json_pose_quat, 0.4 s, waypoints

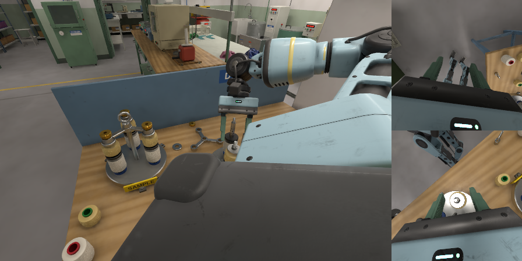R 181 -495 236, -16 55 -82, 96 29 1, 59. L 397 253 317, 0 1 -100, 31 -95 -1, 64. Base. Head -66 38. Camera 123 -79 577, 32 -72 -61, -91 -41 0
{"right": {"position": [0.181, -0.495, 0.236], "rotation": [0.241, -0.567, -0.766, -0.182], "gripper": 0.059}, "left": {"position": [0.397, 0.253, 0.317], "rotation": [0.003, -0.988, -0.156, -0.002], "gripper": 0.064}, "base": [0.000, 0.000, 0.000], "head": [-1.149, 0.660]}

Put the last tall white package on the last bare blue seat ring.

{"right": {"position": [0.230, -0.428, 0.270], "rotation": [0.251, -0.497, -0.816, -0.156], "gripper": 0.073}, "left": {"position": [0.398, 0.253, 0.317]}}
